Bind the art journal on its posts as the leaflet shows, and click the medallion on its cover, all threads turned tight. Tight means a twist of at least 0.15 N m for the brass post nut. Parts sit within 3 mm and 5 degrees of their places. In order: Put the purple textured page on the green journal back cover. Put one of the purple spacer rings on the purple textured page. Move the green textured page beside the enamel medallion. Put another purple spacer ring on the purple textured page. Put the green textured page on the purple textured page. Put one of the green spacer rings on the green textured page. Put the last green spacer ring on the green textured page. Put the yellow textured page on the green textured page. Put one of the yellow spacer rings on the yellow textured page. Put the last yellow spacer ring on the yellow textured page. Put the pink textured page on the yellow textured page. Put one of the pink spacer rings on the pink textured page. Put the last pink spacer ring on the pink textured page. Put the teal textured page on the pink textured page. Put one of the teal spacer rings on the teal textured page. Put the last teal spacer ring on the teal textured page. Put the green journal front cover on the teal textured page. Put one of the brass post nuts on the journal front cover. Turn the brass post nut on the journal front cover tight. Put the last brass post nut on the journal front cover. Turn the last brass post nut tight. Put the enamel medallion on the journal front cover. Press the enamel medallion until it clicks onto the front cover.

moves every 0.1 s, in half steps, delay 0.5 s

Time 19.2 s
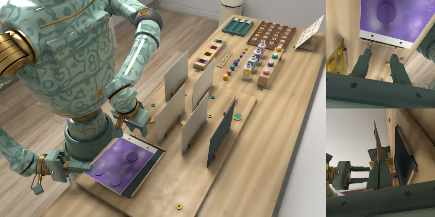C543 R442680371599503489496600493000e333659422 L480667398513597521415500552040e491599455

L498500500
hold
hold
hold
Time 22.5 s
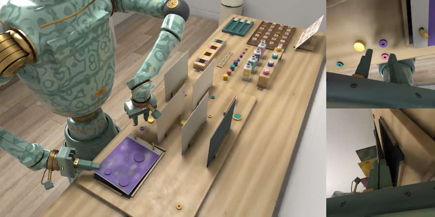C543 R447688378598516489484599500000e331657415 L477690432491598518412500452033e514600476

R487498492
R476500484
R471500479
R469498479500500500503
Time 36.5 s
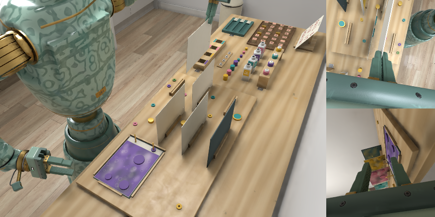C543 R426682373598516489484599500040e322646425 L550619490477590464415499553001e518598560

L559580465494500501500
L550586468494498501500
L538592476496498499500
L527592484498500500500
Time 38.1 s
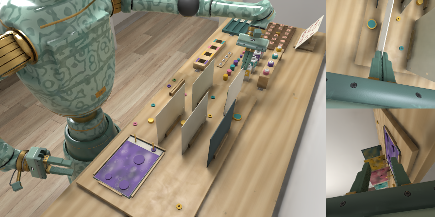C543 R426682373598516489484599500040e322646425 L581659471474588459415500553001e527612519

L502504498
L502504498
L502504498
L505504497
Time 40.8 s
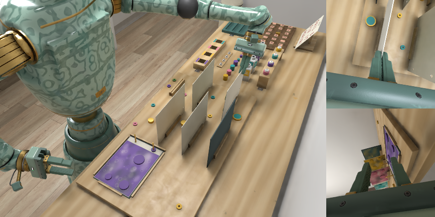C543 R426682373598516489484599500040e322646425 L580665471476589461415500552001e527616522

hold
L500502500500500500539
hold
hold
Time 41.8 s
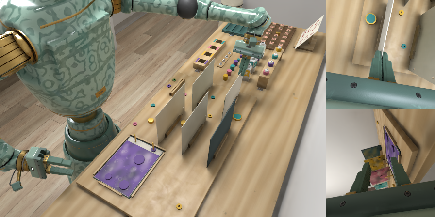C543 R426682373598516489484599500040e322646425 L580666471478591464415500552021e527617523

L443426523515466494500
L422446530519460495496
L409466534523456496500
L401478536523454498500
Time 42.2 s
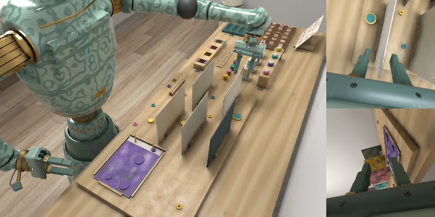C543 R426682373598516489484599500040e322646425 L579665471479591464414500551040e527615527

L396486538522454502500
L394494537524454504497
L394504537526454504500
L396512538525452506500
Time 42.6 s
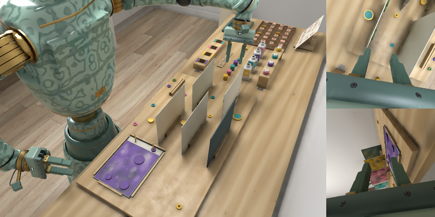C543 R426682373598516489484599500040e322646425 L566651476493596472403500525036e523608548

L403532537525450508500
L412556532525448510500
L425576526524450514500
L438590520522452516500
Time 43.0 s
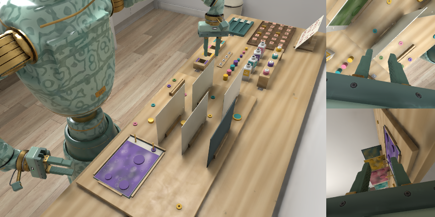C543 R426682373598516489484599500040e322646425 L546649483500599486400499494033e519604557

L446596517520454515500
L450596518518456515500
L451596516518456515500
L453592514518458515500
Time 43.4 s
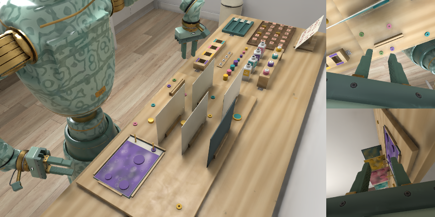C543 R426682373598516489484599500040e322646425 L523658491495600505412498453033e518603559

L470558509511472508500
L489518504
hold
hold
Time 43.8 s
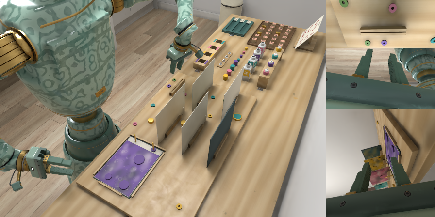C543 R426682373598516489484599500040e322646425 L512677494481597515431498428033e519609557

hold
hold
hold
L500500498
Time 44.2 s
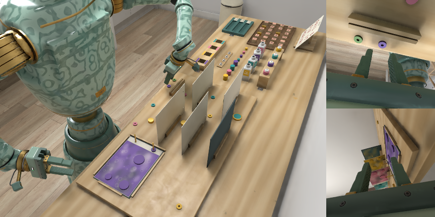C543 R426682373598516489484599500040e322646425 L506690496471594518448501414033e519615555

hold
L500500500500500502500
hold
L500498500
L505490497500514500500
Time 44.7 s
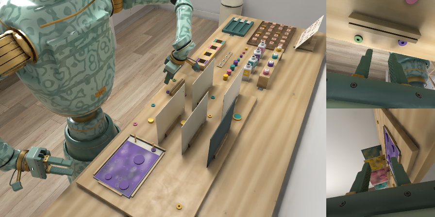C543 R426682373598516489484599500040e322646425 L506690496471594518448500415033e519615555

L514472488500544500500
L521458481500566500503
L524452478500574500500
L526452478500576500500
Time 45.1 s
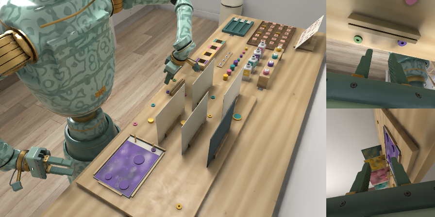C543 R426682373598516489484599500040e322646425 L506690496470594518448500415033e519615555

L526452478500574500500
L526454478500574500500
L526454478500574500500
L524454476500572500503
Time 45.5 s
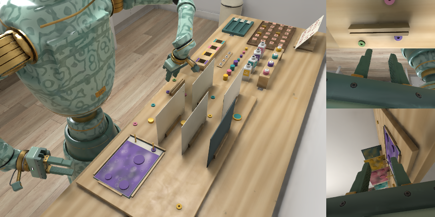C543 R426682373598516489484599500040e322646425 L509684493479594527421500439036e522613549

L525454474500572500500
L527454474500574500500
L527454472500574500500
L525460470500572500500
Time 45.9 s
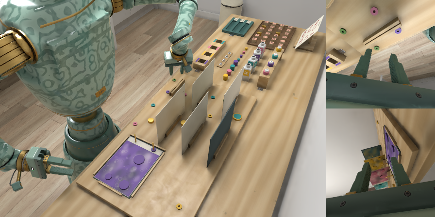C543 R426682373598516489484599500040e322646425 L515673488497594534400500492036e525609541

L528470466498572500500
L531480461498574500500
L536490455500574500500e498546498
L536496453500574500500e495558495
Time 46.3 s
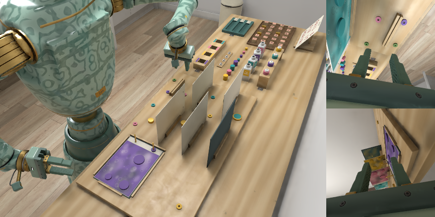C543 R426682373598516489484599500040e322646425 L521663482516594530412500548039e526605537

L536498451500574500500e492562497
L534500451498574500500
L535502449498574500500
L533502449498574498500
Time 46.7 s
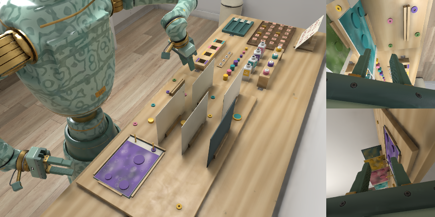C543 R426682373598516489484599500040e322646425 L528656474529594516451500587039e526607536

L531502450498574500500
L525500460498560500500
L513500480498530498500
hold
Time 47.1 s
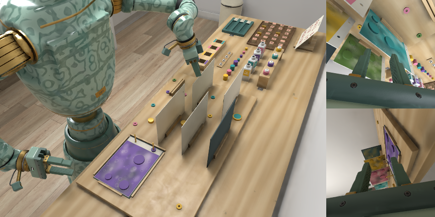C543 R426682373598516489484599500040e322646425 L537656462533594496513500599039e524623534

hold
hold
hold
L480500485500472500500
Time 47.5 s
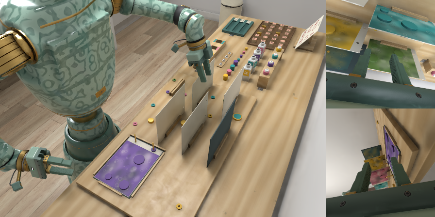C543 R426682373598516489484599500040e322646425 L542656454529594482552500585039e522630531

L461500469500442500500
L456498462500432500500
L455498464500432500500
L453498468500432500500
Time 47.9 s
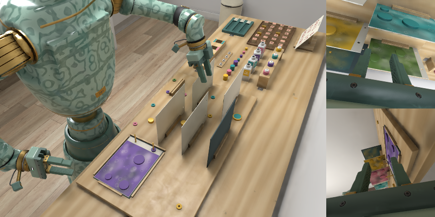C543 R426682373598516489484599500040e322646425 L542656454530594482552500585039e522631531

L456498470500436500500
L473498481500460500500
L491498494500486502500
hold
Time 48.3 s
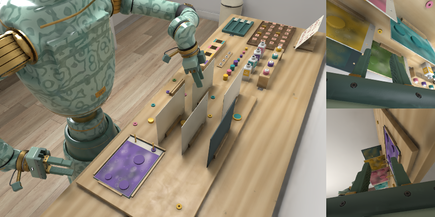C543 R426682373598516489484599500040e322646425 L533656446535594497507500600039e526621518

hold
L481500539500474500497e505482519
L460500581500446500495e510456540
L453500598500436500500e509446546
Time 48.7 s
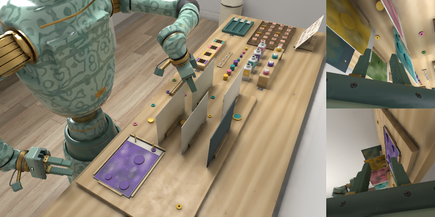C543 R426682373598516489484599501040e322646425 L527656442534594508477500597039e526612508

L453504600500436500500
L454516596502440502500
L457528590502444502500
L463550577502458502500
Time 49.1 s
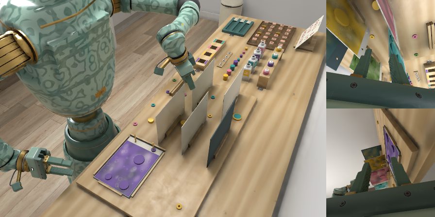C543 R426682373598516489484599501040e322646425 L523656451531594514458500591034e527608512

L469570562502474500500
L474584548502486500500e495564532
L480590537
L482592534
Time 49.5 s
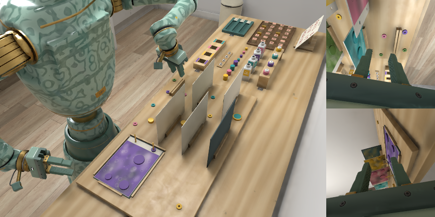C543 R426682373598516489484599500040e322646425 L514659469523594525426501567034e528601521

L485586532
L491552519
L497516506
hold
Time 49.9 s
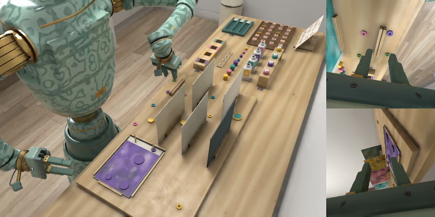C543 R426682373598516489484599500040e322646425 L507678482518594529415500552034e527613531

hold
L500510498500500500491
L499522496
L498528498
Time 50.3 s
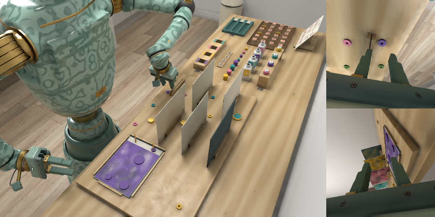C543 R426682373598516489484599500040e322646425 L505690487518594529415500552034e525621534

L498530500
L498536502
L504502499500500500500
hold
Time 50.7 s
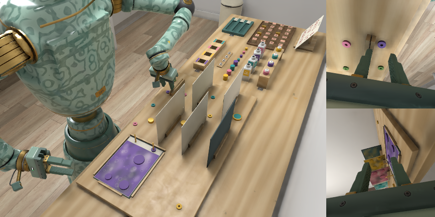C543 R426682373598516489484599500040e322646425 L505692486518594529415500552025e524622534

hold
hold
hold
hold
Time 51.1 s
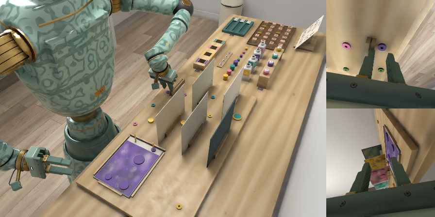C543 R425682373598516489484599500040e322646425 L505693486521594529415503552025e524623533

hold
L495496503497470504503
L493488503497442504504
L496486501496434501500
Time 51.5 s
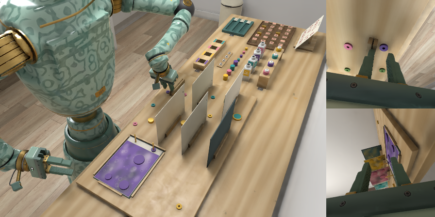C543 R426682373598516489484599500040e322646425 L506693485520594528415503552025e524623533

L494486501494432501500
L494490501494432501500
L496494501494432501500
L496500501494432499500
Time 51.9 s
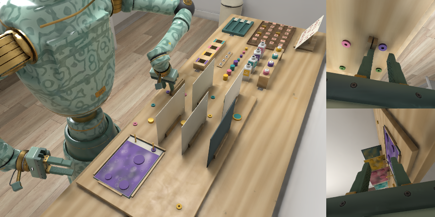C543 R426682373598516489484599500040e322646425 L506692486514594530408502538029e524622534

L498502502494434497503
L498502502494434497500
L498502500494432499500
L498502500494432499500
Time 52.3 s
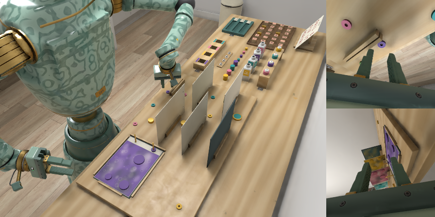C543 R426682373598516489484599500040e322646425 L504690486498596529401502487029e525618536

L498502500496438497500
L498502500498464498500
L500500500498488500500
hold
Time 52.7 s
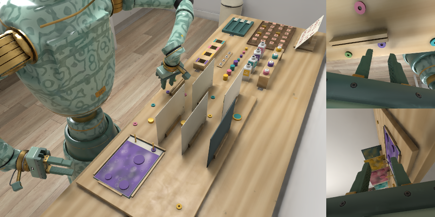C543 R426682373598516489484599500040e322646425 L504690486486597520421501439032e524617543

hold
hold
hold
L498500502
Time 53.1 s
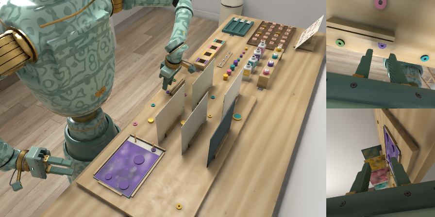C543 R426682373598516489484599500040e322646425 L504691486481598511448500414032e522616549

hold
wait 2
L500510500500500498493
L500520500
L500528498
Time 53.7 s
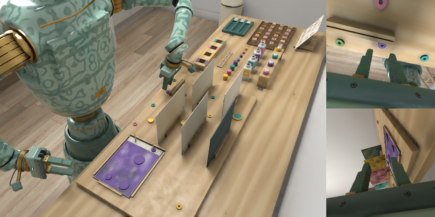C543 R426682373598516489484599500040e322646425 L503691486481598511448500415032e522617549

L500532500
L500524500
L500512500
L500504500
hold
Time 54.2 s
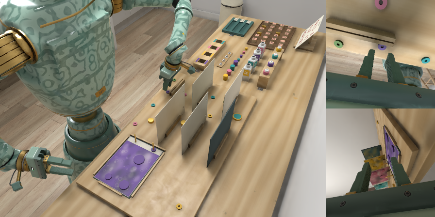C543 R426682373598516489484599500040e322646425 L504694486482598511448500415025e521619548

hold
L500502500500502500489
hold
hold
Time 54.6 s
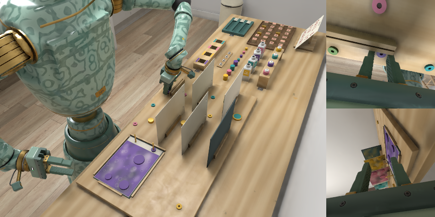C543 R426682373598516489484599500040e322646425 L504698486482598511448500415025e521620547

L500502502
hold
hold
L488476476500514500500
L476454447500532500500
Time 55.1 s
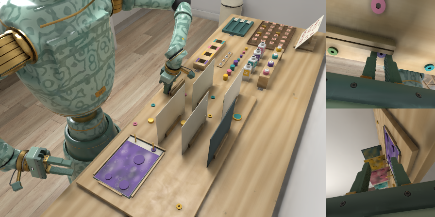C543 R426682373598516489484599500040e322646425 L504698486482598511447500415017e521620547

L468460426500544500500
L463478417500550500500e515508395
L461486415500552500500
L460488414500552500500
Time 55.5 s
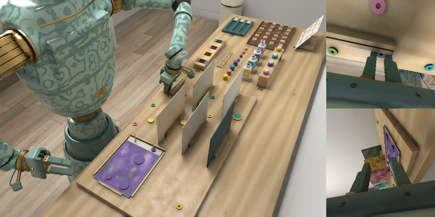C543 R426682373598516489484599500040e322646425 L504698486482598511447500415016e521620547

L460490412498552500500
L462490413498552500500
L462490413500552500500
L462490413500552502500e463508403
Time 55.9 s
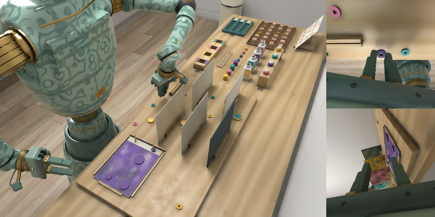C543 R426682373598516489484599500040e322646425 L496690468487598517421500439016e526620523

L462490413498552502500e458512410
L462490413498552500500e454508413
L462490413498552500500e447506416
L462490411498552500500e440506423
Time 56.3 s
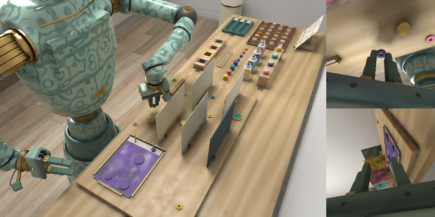C543 R426682373598516489484599500040e322646425 L489688451494598520404500471016e524620504

L462490411498552500500e435508428
L465490417498550500500e435510439
L480494450498530500500e459506465
L494498485
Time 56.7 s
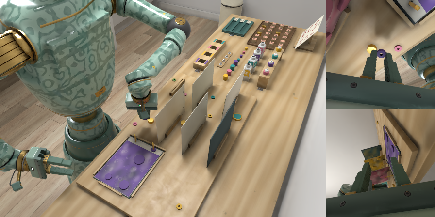C543 R426682373598516489484599500040e322646425 L480686432502598522401500511016e515622482

hold
L502500502498500502500
hold
hold
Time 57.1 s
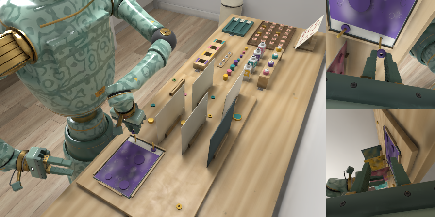C543 R426682373598516489484599500040e322646425 L472684412510598519413499549016e500623465

L510504512
L516508523500500498500
L513508518
L505506507
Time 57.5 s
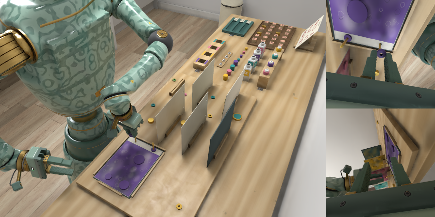C543 R426682373598516489484599500040e322646425 L471684410511598518415500552016e499623464

L500508500
L498510500
L500510500
L500508500
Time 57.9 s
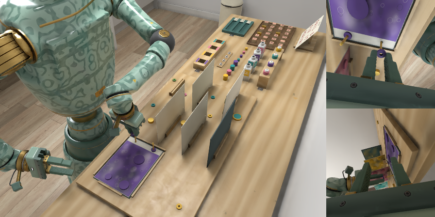C543 R426682373598516489484599500040e322646425 L473685413511598518415500553016e501624466

hold
hold
hold
L500516502
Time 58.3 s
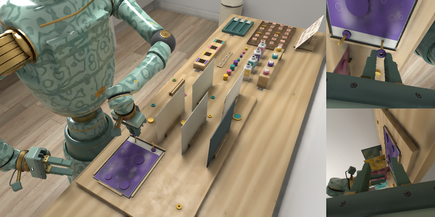C543 R426682373598516489484599500040e322646425 L474687413511598518415500553016e501625467

L500532502
L500536500
L500534500
L500524500
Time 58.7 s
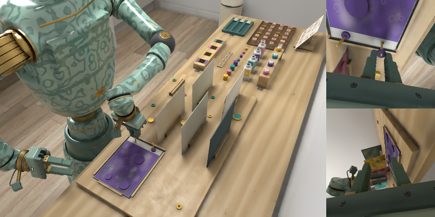C543 R426682373598516489484599500040e322646425 L474688413511598518415500553016e501626467

L500512502
hold
L500500500500498500512
hold
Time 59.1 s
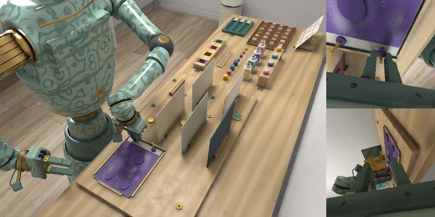C543 R426682373598516489484599500040e322646425 L474694413511598518415500553016e500630468

L500500500500500500500
hold
hold
hold
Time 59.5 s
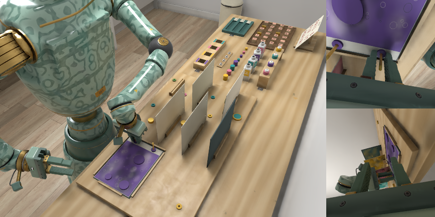C543 R426682373598516489484599500040e322646425 L474697413511598518415500552025e499632468

L511454506
L524410514
L535398520
L544402526
L550404529e545436534
L552404529
